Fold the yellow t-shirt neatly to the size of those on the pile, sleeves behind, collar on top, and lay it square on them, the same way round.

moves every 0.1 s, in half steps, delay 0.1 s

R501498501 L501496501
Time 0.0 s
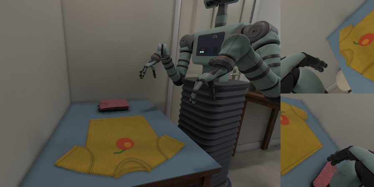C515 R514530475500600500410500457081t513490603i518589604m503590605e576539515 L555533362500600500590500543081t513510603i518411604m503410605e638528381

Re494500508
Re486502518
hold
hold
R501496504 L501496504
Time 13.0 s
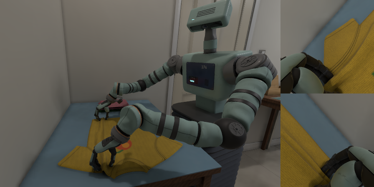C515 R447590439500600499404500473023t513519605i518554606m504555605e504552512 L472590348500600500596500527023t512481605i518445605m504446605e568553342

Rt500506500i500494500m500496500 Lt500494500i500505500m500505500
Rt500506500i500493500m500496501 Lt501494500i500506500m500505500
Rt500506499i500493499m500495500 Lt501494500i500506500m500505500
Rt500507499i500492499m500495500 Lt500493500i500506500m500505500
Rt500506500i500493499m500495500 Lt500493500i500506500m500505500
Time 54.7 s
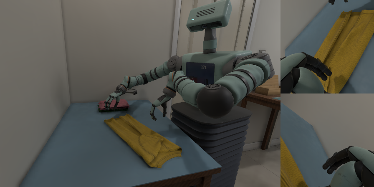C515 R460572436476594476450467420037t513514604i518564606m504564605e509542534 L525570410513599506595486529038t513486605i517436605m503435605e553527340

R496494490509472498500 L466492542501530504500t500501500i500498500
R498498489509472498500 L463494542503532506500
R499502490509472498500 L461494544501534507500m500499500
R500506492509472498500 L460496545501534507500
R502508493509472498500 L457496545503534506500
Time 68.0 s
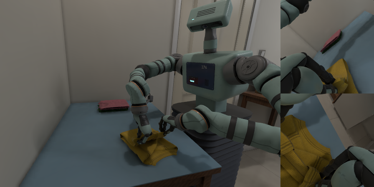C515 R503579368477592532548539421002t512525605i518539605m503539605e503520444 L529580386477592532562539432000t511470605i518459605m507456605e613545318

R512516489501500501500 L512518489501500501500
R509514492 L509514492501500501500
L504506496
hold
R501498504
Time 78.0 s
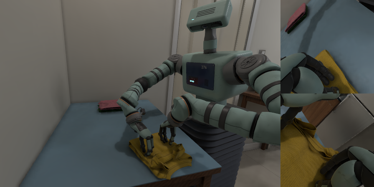C515 R508587363508599489558487419013t513526605i518552605m503552605e503540456 L533587380508599490558487420013t513474604i518448605m504448605e595536316

R503504500497500500500 L503504500497500500500t501490497i500506498m500503499
Li500505499
R501500501500500500500 Lt500495499
Rm500501501
Lt499501501i499500500
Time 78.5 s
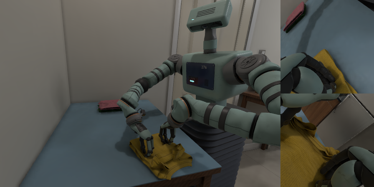C515 R508588362508599489558486420013t513527605i518552605m503552605e504541455 L533588380508599489558486420001t514465602i518453604m504451604e595537316

Lt500502501i500499500
Rt499500499 Lt500503502m500500501
Lt500503501i500498501
Lt499503501
Rt500499500m501500500 Li500499501
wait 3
Rt500499501i500501500 Lt500501500
Rt500492501i500508500m499508500 Lt500505501i500496501m500497501
R503500500t500485500i500515499m499515499 L501500499t499519503i500481503m500482503
R504500499t500477500i500521499m499521499 L503500497501500501500t500535501i500466501m500468502
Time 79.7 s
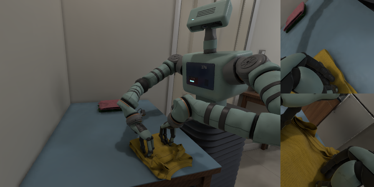C515 R509588362508599489558486420018t513525604i518555605m504555605e504541455 L533588380508599488558486420009t513471604i518450605m504449605e595537316

R503500500501500501500t500470498i500522499m500526498 L504500499t500534499i500464498m500465501
R503500500t500465496i500517500m500525497 L504502499t501531494i500467494m500468498
R500500500t501464492i500515500m500517499 Lt500515497i501475493m500472496
R499502501500500500500t501470489i500508500m500509501 L500506500501500499500t500506498i501484493m500477495
R500500500t501481491i500505500m500503502 L501506499m500483496
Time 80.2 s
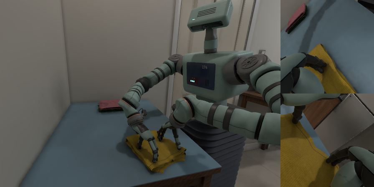C515 R510587361507599490558487420081t513484601i518585605m503588603e505540454 L534587379506599490558488420081t513512603i518406602m503410604e597536315

R501498499500500500500t501492495i500503500 L503504497t500498501i500504502
R503496500t501500500 L504502499i500508505m500496500
R504496499501500501500t500505503 L504500499499500499500i500509505m500500502
Rt500509505 L504500499i500508503m500503502
R503498500t500511506 Li500507503m500506503
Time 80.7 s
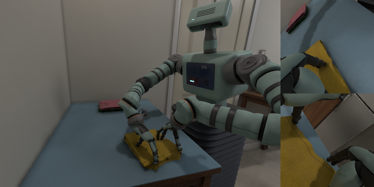C515 R510588360506599491558489419081t514474596i518587605m503590605e505540453 L534588378506599491558489419081t513510603i518408603m504398602e598536315

R504498499t499511505i500502499 L504502499500500500500m500509503
R504496499500500500500t499511504 Lm500510504
R504498499t499511504 L504502496m500511503
R504498499500500500500t499510503 L504502496m500512503
R504498499t500508503 L504502496499500499500m500512502
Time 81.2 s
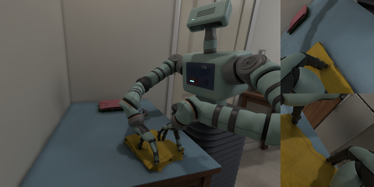C515 R510587360506599491558489419081t513487602i518586605m503590605e505539452 L535588377505600492558491419081t513510603i518413605m503405604e600535314

R504498499501500501500t500509503 L506502497m500512502
R503498497t500508502 L506502497499500499500i499500500
R503500497t500508502 L504502496i499499499m501509502
R504498499 L504502496499500499500i499498499m501508502
R504498499500500500500t501504501 Li500497499
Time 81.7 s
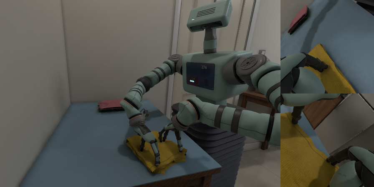C515 R511587359505600493558491419081t513494604i518586605m503590605e506539451 L535588376505600493558492419081t513510603i517414605m503411605e601535314

L504502499499500499500i500497499
R503500500t501502500 L506502497
R504498499500500500500t501501500 L506502497
R504498499 L504502496501500499500m501504501
R504498499500500500500t501501500 L504502496i501500500
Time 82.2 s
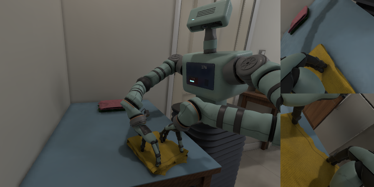C515 R512587358505600493558492419081t513494604i518586605m503590605e506538450 L536587376504600493558492419081t513510603i517411604m503413606e603535314

R504498499t501501500
Rt501500499 L503502500m500503500
hold
R500498503 Lm500502500
Rt500501500
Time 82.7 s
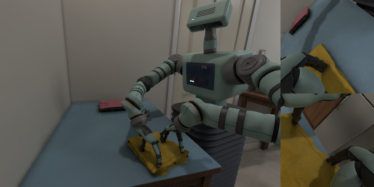C515 R512587358505600494558492419081t514493603i518586605m503590605e507538449 L536588375504600495558493419081t513510603i518411604m504412605e604534313

Rt500502500 Lm500502501
hold
Lm499501501
hold
hold
hold
Lm500501501
hold
hold
Lm500500501
hold
hold
hold
Lm500500499
hold
Lm500499500
hold
hold
hold
hold
hold
hold
Lm499499500
hold
hold
hold
hold
Lm500499500
hold
hold
hold
Li499500500
hold
hold
hold
hold
hold
Lm500498501
hold
hold
Li501500500
hold
hold
Lm500499499
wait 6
Lm499499501
hold
hold
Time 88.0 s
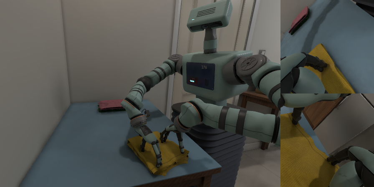C515 R512587358505600494558492419081t514494603i518588605m503590605e507538449 L537588375504600494558493419081t513510603i518411604m503410605e604534313

hold
hold
Lm500498500
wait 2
R501490501500502500500t499511503i500496500m500495500 L501502501500500500500
R500482503500506500500t499511502i500490500m500489500 L501502501501500501500
R500476503500508500500t499509501i500489500m500487500 L501504501504500504500
R498472504500508500500i500492499m500487500 L500504503506500503500
R496468504500508500500t500502499i500498499m500494500 L501504501506500503500
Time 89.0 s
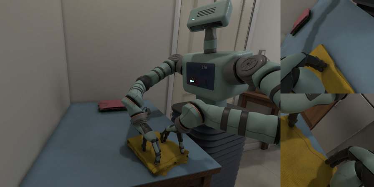C515 R512585358504600494555493417063t513503605i518578606m503581605e505537450 L537588375502600497559496419081t513510603i518411604m503410605e606535313

R491466505500510500500t500502500i500496500m500495500e484478509 L501504501506500503500
R488464508500512500500t501512500i500491500m500496500 L501502501506500503500m500499500
R487462509500512500500t500501500i500497500m500498500 L500502503504500504500
R481462512500512500500 L500502508
R477460513501514499500 L497500514500498500500
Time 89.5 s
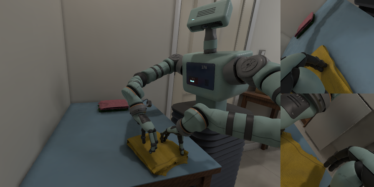C515 R509576359503600494547493412047t513511604i518569605m503572605e500531453 L536589375498600503559504419081t513511603i518410604m504410605e609536313

R471462516501516499500 L492500518499496499500
R467466520500516500500 L492500521500496500500
R462468524500516500500 L492500524500494500500
R459470526500518500500 L489500526500492500500
R456472529501518499500 L487500531500492500500
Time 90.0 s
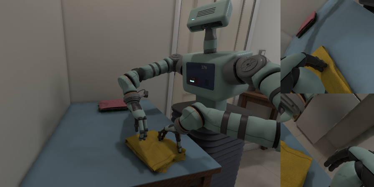C515 R500566363503600494533494406052t513507604i518571605m503572605e495526460 L534589379498600503562504421081t513512603i518410604m503410605e606539315

R452476533501518499500 L489500532500492500500t500498501
R450480535500520500500 L487500533500490500500
R450484537501520501500 L486500535500488500500m500499500
R450486540503520500500 L484500536499488499500m500499500
R450488543501522499500 L484500536499488499500m499500500
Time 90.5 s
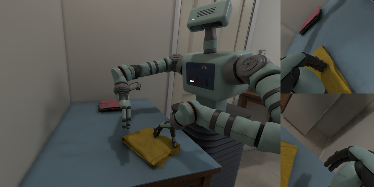C515 R487561371502600494515494401052t513507604i518571605m503572605e490522469 L531589387497600503569504427081t512511603i518411604m503410605e600544319

R450490546500522500500 L484500536500486500500m500500499
R450492549501522501500 L484500536500486500500t501498501m500499500
R452494549503520500500 L486500535500488500500m501499500
R452496549503520500500 L484500533500488500500
R454496550501522501500e494488538 L486500532500488500500
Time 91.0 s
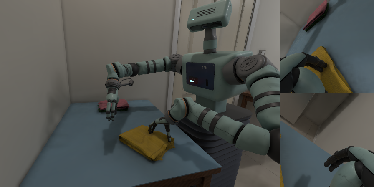C515 R473559384501600496494496400052t513507604i518571605m503572605e487519480 L526589396497600502577503436081t513511603i518411604m503410605e593551325

R455498552500522500500e495488539 L489500529500488500500
R457500553501522499500 L489500526500490500500
R459500553503522500500 L490500522500490500500
R462500553501520501500 L492500518500492500500
R467500549500518500500 L494500517500494500500
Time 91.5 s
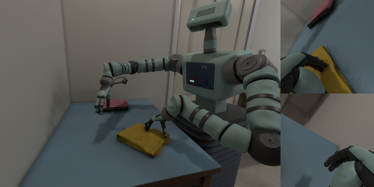C515 R459559399500600497471497404052t513507604i518571605m503572605e486516495 L522589403497600502584503445081t513510603i518411604m503410605e587557332

R480500529501512499500
Lm501499501
hold
L501500501
hold
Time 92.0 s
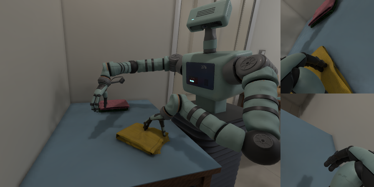C515 R455560404501600497464498407052t513507604i518571605m503572605e487516497 L521589404497600502585504447081t513510603i518411604m504410606e586557333

hold
hold
hold
Lt500499500
Lm500500499
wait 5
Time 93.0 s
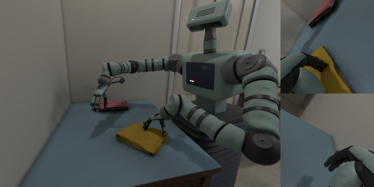C515 R455560404501600497465498407052t513507604i518571605m503572605e487516497 L521589405497600502585503447081t513510603i518411604m503410605e586557333

hold
Lt500498501
Lt500497501m500500501
hold
hold
Lt501497500
hold
hold
hold
Lt500497500
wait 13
Lm501499499
hold
hold
Lm501500500
hold
Lt500499500m500500501
R500498503 L500500506500498500500
R498498507500502500500 L495500513500496500500
R497498511500504500500 L492500518500494500500
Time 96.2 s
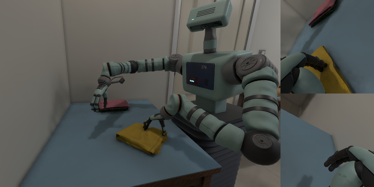C515 R454560405501600498464498407052t513507604i518571605m503572605e487516497 L521589406497600502586504448081t513506603i518411604m504410605e585558334

R495498513500504500500 L489500521500490500500
R494498517500506500500 L488500525500490500500
R492500518500508500500 L486500526500488500500
R492500521501508501500 L486500529500486500500
R490500522501508501500 L484500530500486500500
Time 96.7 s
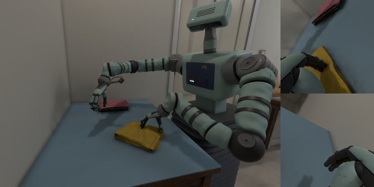C515 R452560409500600498459498409052t513507604i518571605m503572605e487516500 L517589411497600501590504457081t513506603i518411604m503410605e581561340

R489500524500508500500 L483500535500486500500
R489500526500508500500 L481500536500484500500t501500500
R487500528500508500500 L480500537500482500500
R487500528500510500500 L478500539500482500500
R487502528500510500500 L478500539500480500500
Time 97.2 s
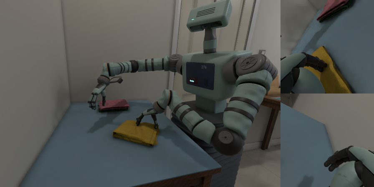C515 R449561416500600498452498412052t513507604i518571605m503572605e488515505 L512589420497600501596503471081t513507603i518411604m503410605e575565351

R487502528503510500500 L477500537500480500500
R487500528503510500500 L476500539500480500500
R486500529500510500500 L476500539500480500500
R487500531500510500500 L476500539501480501500
R487500528500510500500 L477500537501480501500
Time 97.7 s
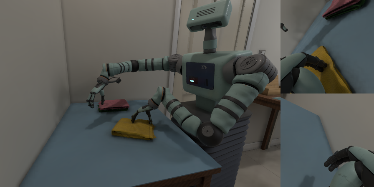C515 R445562424500600498443499418052t513507604i518571605m503572605e489515510 L505589430497600500599503490081t513507603i518411604m503410605e569568367

R489500526501510501500 L477500534500480500500
R490500525501510501500 L477500534500480500500m501500500e474486543
R489500524500510500500 L477500532500482500500e466476531
R489500521501508499500 L477500529500484500500e466472525
R491500519501508499500 L482500527503484500500e468470524
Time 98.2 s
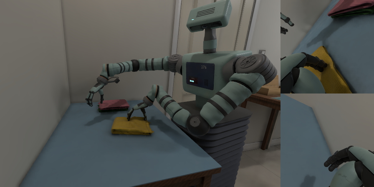C515 R441563431500600499436499423052t513507604i518571605m503572605e490514515 L498589439497600499600503508081t513507603i518411604m504410605e563566380

R492498518500508500500 L483498526503484500500e468470521
R494498517501506501500 L485500522500486500500e472472523
R495500515501504501500 L485500519500488500500e479478522
R497498511500504500500 L488498516501490501500m500501501e482480519
R497498508500504500500 L491500514501490501500e485482516
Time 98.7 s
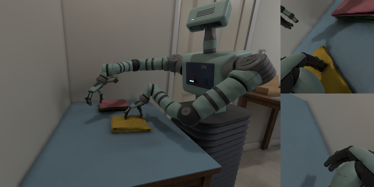C515 R438564436500600500432500427052t513507604i518571605m503572605e491514517 L493589446497600499598504522081t513507603i518411604m504410605e556558387

L494500508e490486509
R501498501
L501500501501500499500
L503500500
Lm501500500
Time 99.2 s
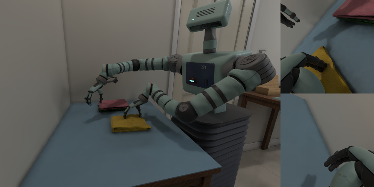C515 R438564437500600500431500428052t513507604i518571605m503572605e491514518 L491589447497600499597504525081t513507603i518411604m503410606e554556389

R503496500
hold
hold
hold
Lm501501500
hold
hold
Lt501499500
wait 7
Lt502500500
hold
hold
Lm500501500
hold
hold
Lt500500501
hold
hold
hold
hold
Lm500501501
Lt500499500
hold
hold
